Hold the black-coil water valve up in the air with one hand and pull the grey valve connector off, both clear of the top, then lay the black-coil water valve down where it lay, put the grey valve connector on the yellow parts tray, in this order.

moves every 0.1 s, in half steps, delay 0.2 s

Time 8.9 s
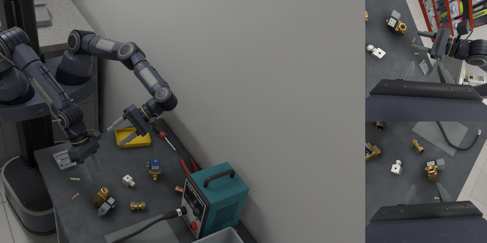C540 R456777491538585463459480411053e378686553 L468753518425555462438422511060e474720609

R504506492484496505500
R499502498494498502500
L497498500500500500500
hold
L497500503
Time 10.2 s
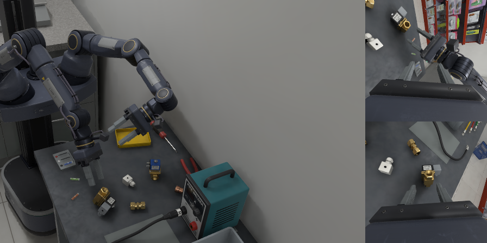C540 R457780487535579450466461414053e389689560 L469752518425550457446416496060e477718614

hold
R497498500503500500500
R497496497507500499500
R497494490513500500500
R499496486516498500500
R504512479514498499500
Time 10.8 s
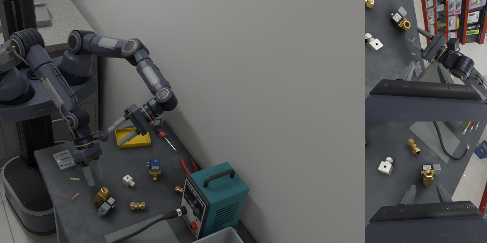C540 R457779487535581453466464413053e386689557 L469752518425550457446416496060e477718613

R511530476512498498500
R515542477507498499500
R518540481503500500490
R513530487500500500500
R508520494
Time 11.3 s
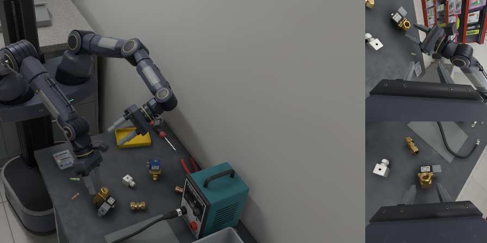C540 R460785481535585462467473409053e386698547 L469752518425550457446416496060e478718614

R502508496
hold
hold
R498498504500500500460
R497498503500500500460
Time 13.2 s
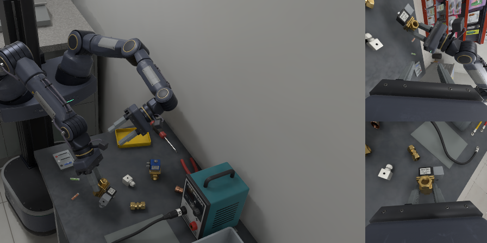C540 R461776482546582466473477407032e378693545 L469752518425550457446416496060e478718614

R491466530503474472500
R492474532501474473500
R491482533502472470500
R489488534502472470500
R488492533502474470500
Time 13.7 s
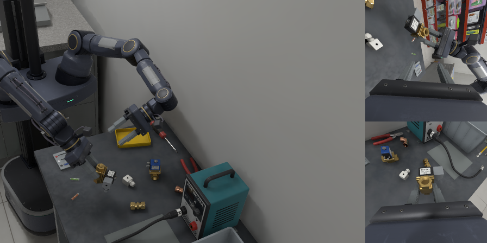C540 R459769490570569482491483402032e356693534 L469752518425550457446416496060e478718614

R491490533503474472500
R489492534503472472500
R488490533505472471500
R488490533503474469500
R486490534502474470500
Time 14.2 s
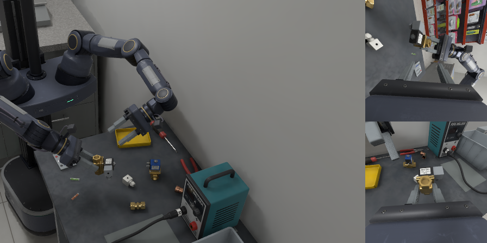C540 R457767498586550502511486402032e336711522 L469752518425550457446416496060e478718614

R486490537503474472500
R486490534503474472500
R488490530503474472500
R489490527503474472500
R492490522502480478500
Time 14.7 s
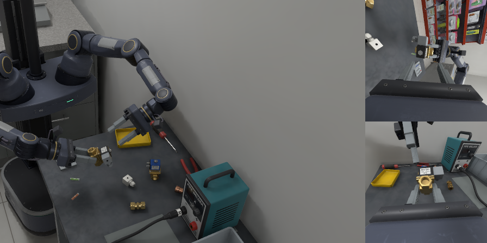C540 R453765505593528524530483406032e326734517 L468752518425550457446416496060e477718614

R494492515503486485500
R496494508501494492500
hold
R500496503500500497500
hold
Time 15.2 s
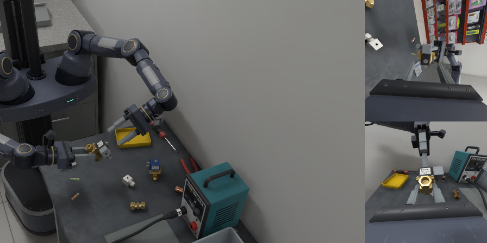C540 R452765508592517535538480410032e325744516 L468752517425550457446416496060e478718614

hold
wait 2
R501496504
R502494506
hold
hold
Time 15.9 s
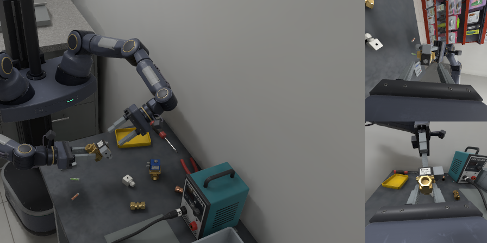C540 R452764508592517535538480410032e325744516 L468752518425550457446416496060e478718614

hold
L480512491
L461526480498502501500
L449534475500502503500
L453530476500502503484
L461522483
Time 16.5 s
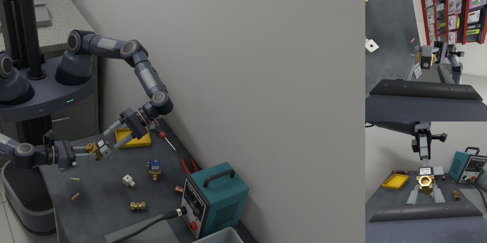C540 R452764508592517535538480410032e325744516 L464756515424550457446416497060e477719612

L475514492
L490504498
hold
hold
L498498504500500500460
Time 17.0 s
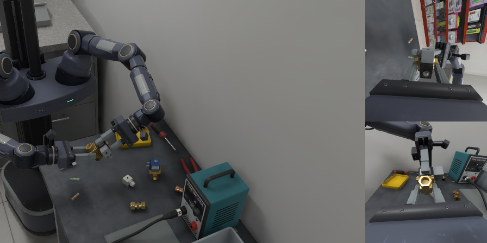C540 R452764508592517535538480410032e325744516 L457760511424549458447415497044e475721609

L498498504500500500460
L498498504500500500470
hold
hold
hold
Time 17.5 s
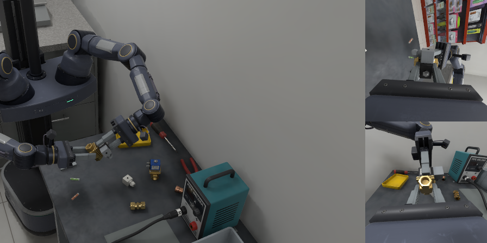C540 R452764508592517535538480410032e325744516 L457760511424550458447415497030e475721609

hold
hold
L499498506
hold
hold
hold
R498498501502500499522
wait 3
L498494504
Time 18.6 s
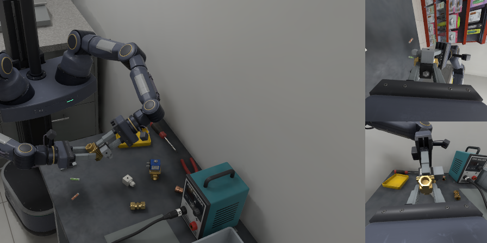C540 R452764509592517535538480410032e325744516 L457761511424549458447415496030e475721609

hold
R497498503
R478494495
R456490487501500502500 L500496503497500500500
R445488483509504508500 L498496504496504495500
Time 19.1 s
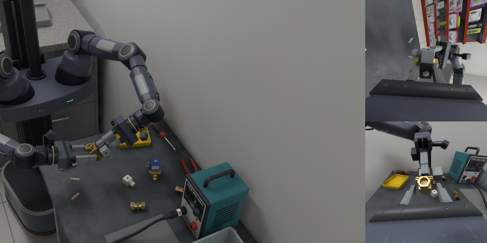C540 R452764508592516535538480410054e324744516 L457761511424549458447415497030e475721609

R449486485520506515500 L499496506492508491500
R468488489532508523500 L502500509489516483500
R490488498538510528500 L502504512484522477500
R505488503542512533500 L502506512483528473500
R505488503542512533500 L503504513483528473500
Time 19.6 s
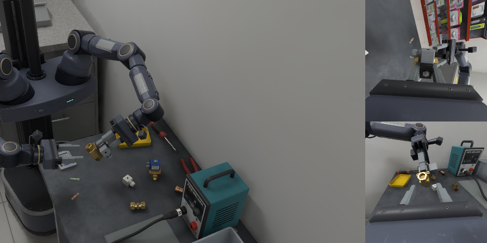C540 R441762504591522534535500406054e318734518 L457761512426554461439421506030e473720608

R505486503544512532500 L502504512483528473500
R505486503542512530500 L503504513481526474500
R505486506541512531500 L502504512481526474500
R505486506541512531500 L503504513480528472500
R504486505541512531500 L503504513482528471500
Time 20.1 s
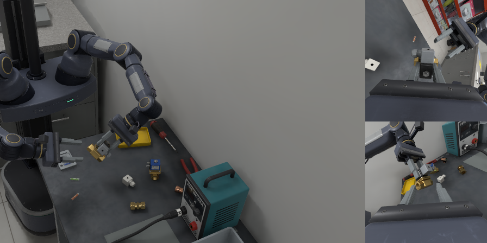C540 R442759504587534535519543412054e324718520 L458764514432567469427441533030e470718606

R504486505544512532500 L504504512482526471500
R505484506544512532500 L503504510483528473500
R505486506541512531500 L505504509483526473500
R506486508541512531500 L505504509483526473500
R508488509541512531500 L504504512481528474500
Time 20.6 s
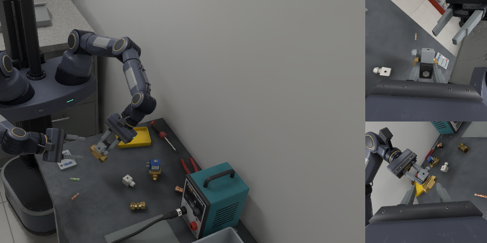C540 R444755505580544541493575434054e333709522 L459766516444579474426467559030e469712607

R513496516542512530500 L504502512481528474500
R518502519541512529500 L505502509481526474500
R517506517532510523500 L503500507485520478500
R510504512520506515500 L502498506490514485500
R503504507 L501496504
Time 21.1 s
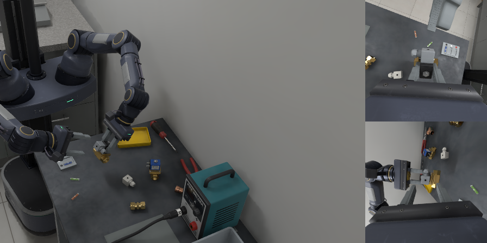C540 R447754508572548550466587466054e343707523 L460768517458586472438495578030e469706611

R501500504 L500496503499502498500
R500498503500500500500
hold
R500498503
hold
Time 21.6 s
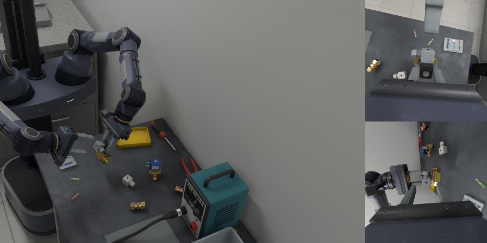C540 R448755509571548551461588472054e344708523 L460768518461588472441499581030e468705611

L500494503
hold
L500494503
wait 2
R514510514
R530520525
R539528533
R535524528501500502488
R526518523
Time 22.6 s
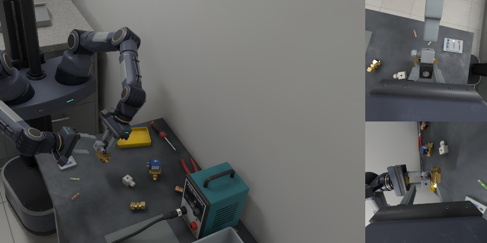C540 R451757511571548552461588472054e346709523 L460768518461588472441499581030e468705611

R517510515
R508504509
hold
hold
R498498501497500500460
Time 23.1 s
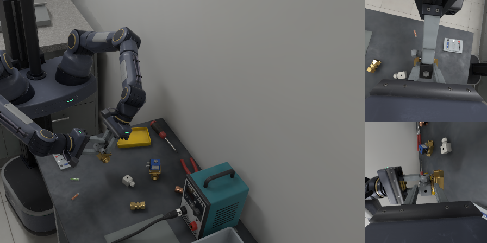C540 R457762515571548552460588472042e350711523 L460768518461588472441499581030e468705611

R498498501497500500460
R498500501500500500472
hold
hold
R498498501
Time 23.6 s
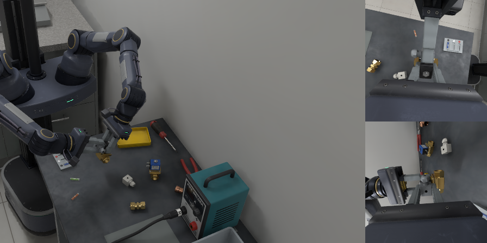C540 R457762515571548552461588472027e350711523 L460768518461588472441499581030e468705611

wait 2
R493494498
R488490494
R481486489
R476484483
R470480478 L511500507500500497500
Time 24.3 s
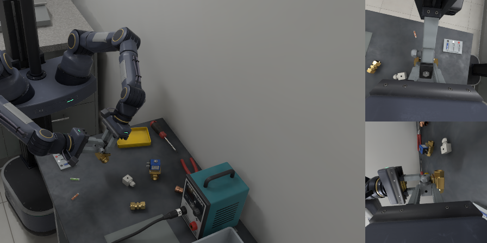C540 R456761515570548552461588472027e350710523 L459767517460587472441499581030e468705611

R466476474
R465474472
R474480487
R486490496 L498496504
hold
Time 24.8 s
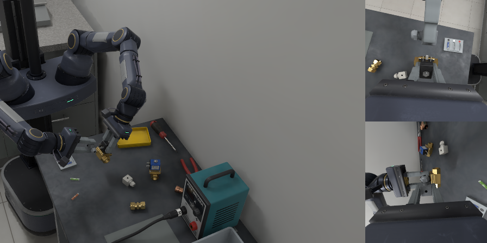C540 R449757509571548552460587472027e346708523 L460768518461588472441500581030e468705611

hold
hold
L505496506504506492500
L512498511508514481500
L518500519513520474500
L526500526513522472500
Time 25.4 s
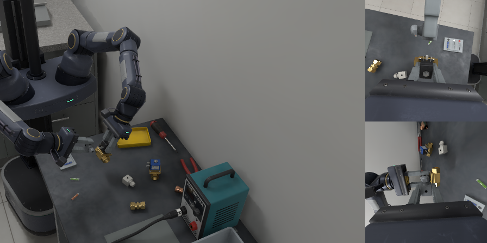C540 R449756509571548552461588472027e345708523 L461768518464590475444501583030e466705609

L533502528513522469500
L533508528515522467500
L530526525516522469500
L526546520515522470500
L521560516510518477500
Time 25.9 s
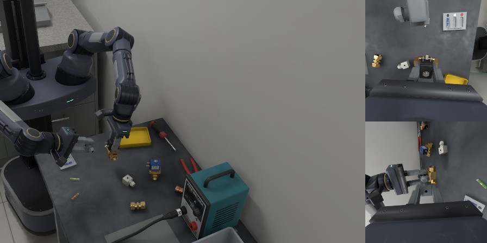C540 R449756509571548552461588472027e345708523 L468770524486599492461502592030e460704605

L510564512506512485500
L503556507
L501544504502502496500
L500526503
L498514501500500500500
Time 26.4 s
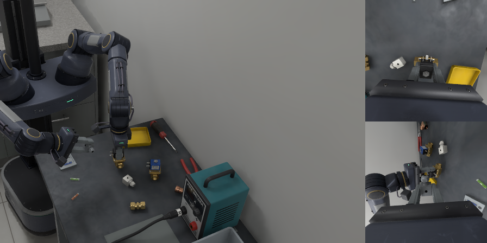C540 R449756509571548552461588472027e345708523 L472785526500600499472501596030e459708602

hold
L500500503
hold
hold
hold
hold
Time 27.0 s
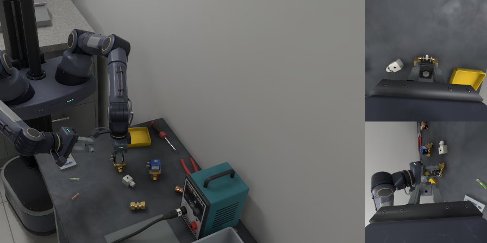C540 R449756509571548552461588472027e345708523 L472788526500600500472500596030e459709601

L500504503
hold
hold
L500498503
hold
hold
hold
L500498503500500500518
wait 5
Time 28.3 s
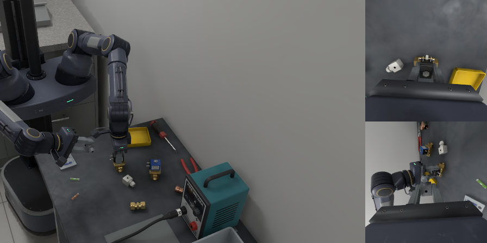C540 R449756509571548552461588472027e345708523 L472788526500600500472500596034e459709601

hold
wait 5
L498472501
R501498504498500501500 L500446503
R508498519497500505500 L501422504497500500500
R519500536492500512500 L508416507497500500540
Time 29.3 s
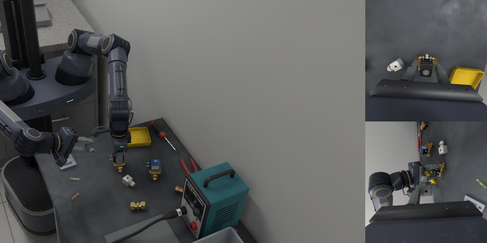C540 R449756509570549552460587472027e345708523 L472783526500600500472500596048e459707602

R532502559487500518500 L523412510495500497540
R542504574480500523500 L538412516492500493540
R545506582480500526500 L550414521490500490540
R545506582479500528500 L557414523490500490540
R543506579479500528500 L559418522490500490540
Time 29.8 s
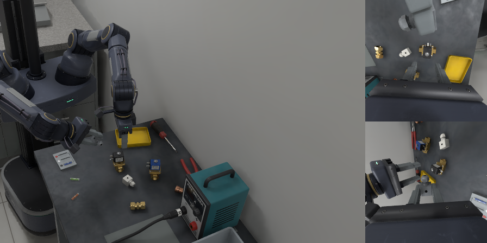C540 R457757523561565545447576462027e353697530 L479762528504600494472507596058e459697608

R543502579480500526500 L560418521487500490538
R542502581480500526500 L560416521487500490500
R543504579480500526500 L559418522487500490500
R543506579479500528500 L558416520488500489500
R543510579480500526500 L559418522488500489500
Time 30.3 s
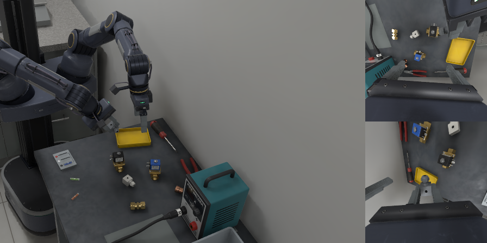C540 R468759543543585532432553450027e370688545 L494741533513598484473519594110e461690617

R540526578480500526500 L558418520490500490500
R540546578480500526500 L555420520488498492500
R538566572480500526500 L544436516491500492500
R533574563480500526500 L528456513492500493500
R522578546480500526500 L512478506
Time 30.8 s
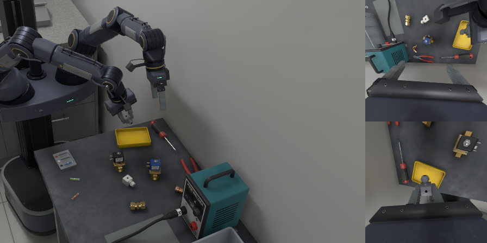C540 R479768563521597515422526443027e391690563 L509721538520595475475530592110e461688620

R511574530482500525500 L501490502
R500560513484500521500
R497540503488500514500
R494518499493500508500
hold
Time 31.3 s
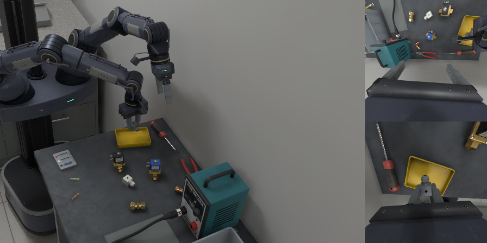C540 R483785569501600501419501441027e407703575 L511718539522594473475532591110e461688620

R497498500
hold
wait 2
R496498498
R495498497 L494498499
hold
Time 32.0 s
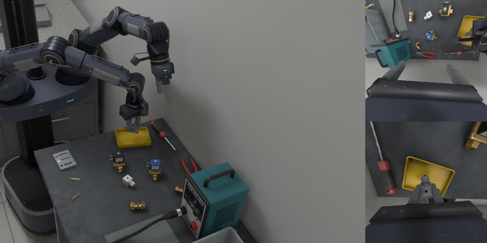C540 R482786569500600500419500441027e408703575 L511718539522594473475532591110e461688620

hold
L496500501
hold
R497506503
R497522503
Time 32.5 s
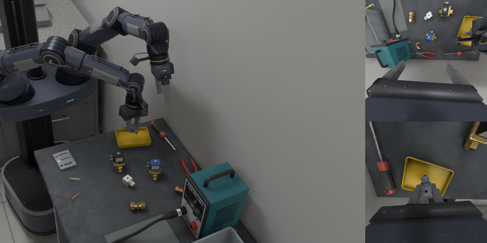C540 R482786569500600500419500441027e407703575 L510719538522594473475532591110e461688620

R496536501
R497542500
R497538500
R497526500
R497514500
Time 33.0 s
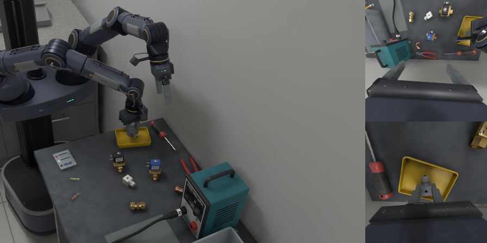C540 R482793569500600500419500441027e409706575 L510719538522594473475532591110e461688620

hold
hold
hold
R497498500500500500500
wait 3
R498498501500500500519
hold
hold
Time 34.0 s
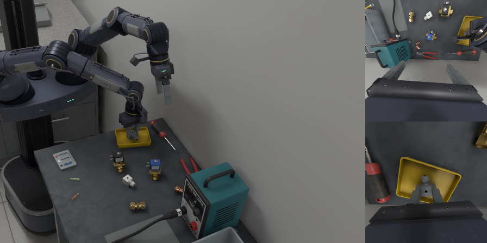C540 R482796569500600500419500441027e409707575 L510719538522594473475532591110e461688620

hold
hold
hold
R496494501500500500540
R496478501500500500540
R496456501500500500540
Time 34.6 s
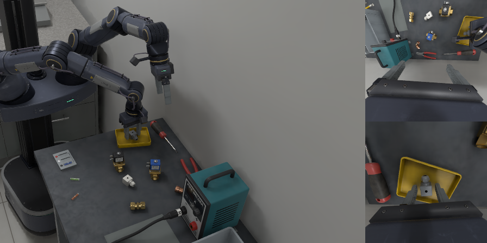C540 R482796569500600500419500441053e409707575 L510719538522594473475532591110e461688620

R494432499500500500535
R489420493
R477416485
R466418474 L496498501
R458434470
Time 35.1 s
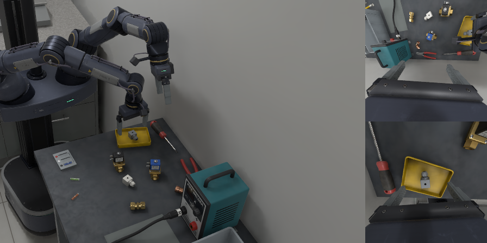C540 R481782568500600500419500441110e405699575 L510719538522594473475532591110e461688620

R459452469
R466472474
R475488482
R485496491
hold
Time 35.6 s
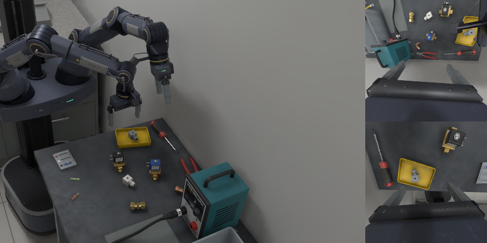C540 R473769562500600500419500441110e397691571 L510718538522594473475532591110e461688620

hold
hold
hold
hold
hold
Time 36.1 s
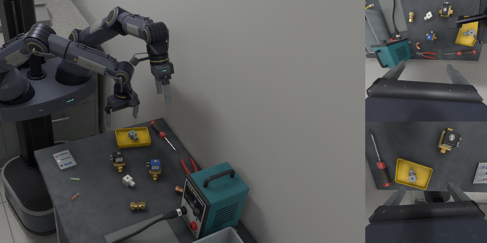C540 R471769560500600500419500441110e396690571 L510719538522594473475532591110e461688620

hold
hold
hold
hold
hold
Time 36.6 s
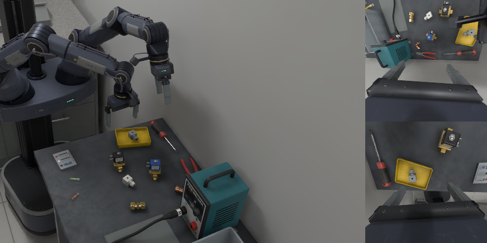C540 R471769560500600500419500441110e396690571 L510719538522594473475532591110e461688620

done
